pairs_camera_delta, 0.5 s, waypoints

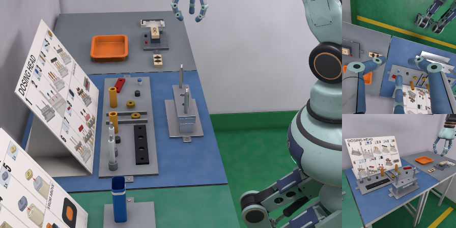R 62 -322 1501, 0 83 56, -17 55 -81, 53, tips 0 -41 147, 27 16 147, -27 16 147. Camera 811, 1 -83 -56

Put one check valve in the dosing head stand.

position x=-40 y=+37 z=+9 rotation rx=+0.3 ry=+4.3 rz=+3.5 grip=-29 thumb thumb_x=+0 thumb_y=+15 thumb_z=-1 index index_x=-13 index_y=-8 index_z=-2 middle middle_x=+13 middle_y=-8 middle_z=-2
